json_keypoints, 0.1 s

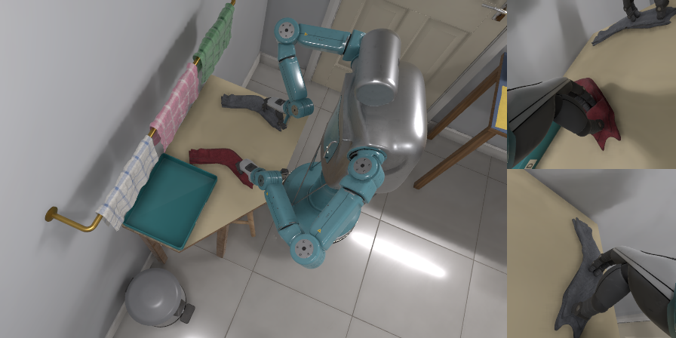R 373 -120 819, 5 -4 -100, 75 -66 6, 70, tips 15 0 123, 21 85 126, 4 85 125. L 436 171 818, 3 -3 -100, -75 66 -4, 30, tips 15 -27 124, 21 -73 125, 4 -71 125. Base. Camera 464 761 2213, -3 -41 -91, -99 -14 10
{"right": {"points": [367.8, -115.1, 938.7, 339.7, -90.3, 816.2, 407.0, -149.5, 821.7], "thumb": [15.0, 0.2, 123.3], "index": [21.1, 84.9, 125.5], "middle": [3.9, 85.1, 125.1]}, "left": {"points": [432.5, 174.3, 938.1, 417.0, 187.5, 817.2, 454.6, 154.3, 819.1], "thumb": [15.2, -27.0, 124.2], "index": [21.4, -72.9, 124.8], "middle": [4.3, -71.3, 124.7]}, "base": [0.0, 0.0, 0.000]}

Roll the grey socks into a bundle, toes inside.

{"right": {"points": [366.4, -112.3, 938.8, 339.7, -89.8, 816.7, 401.9, -144.6, 821.2], "thumb": [14.9, 9.2, 124.3], "index": [21.1, 80.9, 125.5], "middle": [3.9, 83.1, 125.1]}, "left": {"points": [432.4, 174.4, 937.8, 416.7, 187.7, 816.9, 454.7, 154.1, 818.9], "thumb": [15.2, -26.0, 124.4], "index": [21.4, -73.0, 124.8], "middle": [4.3, -71.1, 124.8]}}
